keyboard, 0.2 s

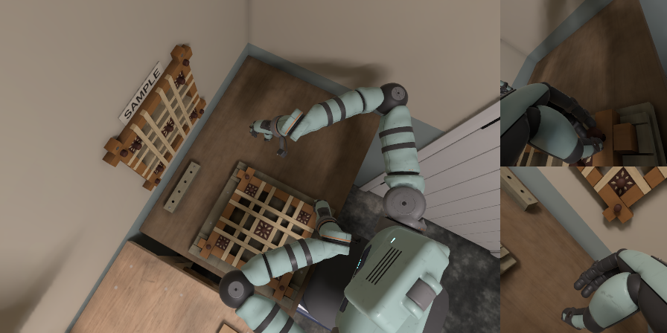R 42 980 393, 0 100 1, -88 0 47, 25, tips 13 21 105, 18 58 105, 4 58 106. L 231 1028 144, -1 100 3, 11 3 -99, 10, tips 12 -25 104, 18 -49 105, 3 -46 105. Base. Camera 1091, 0 96 28, 100 0 0

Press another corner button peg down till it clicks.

L> d1 f1 x3
